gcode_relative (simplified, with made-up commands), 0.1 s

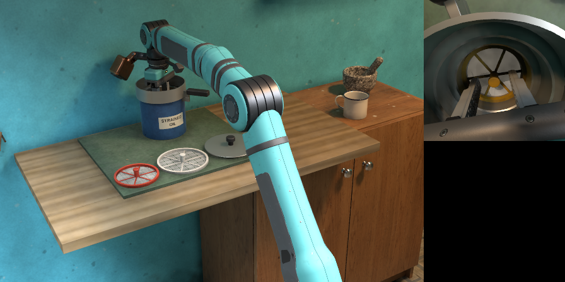R 885 313 115, 0 0 -100, -84 55 0, 44. Base. Camera -861 366 827, 89 -11 -44, -14 -99 -4

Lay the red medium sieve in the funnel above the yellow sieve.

G91 G1 X-0.3 Y-0.1 Z5.6
